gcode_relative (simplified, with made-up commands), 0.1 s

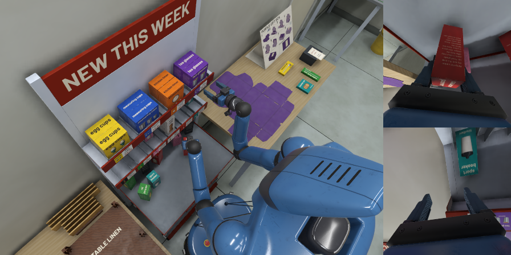R 594 -331 1142, 96 -14 -25, 14 99 -2, 79. L 558 -130 828, 41 -33 -85, 62 78 0, 60. Base. Camera 191 387 2160, 28 -40 -87, -74 -67 7

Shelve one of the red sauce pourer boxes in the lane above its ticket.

T2 G91 G1 X-0.3 Y2.1 Z1.1 A-0.1 B0.0 C-2.0 S56.8
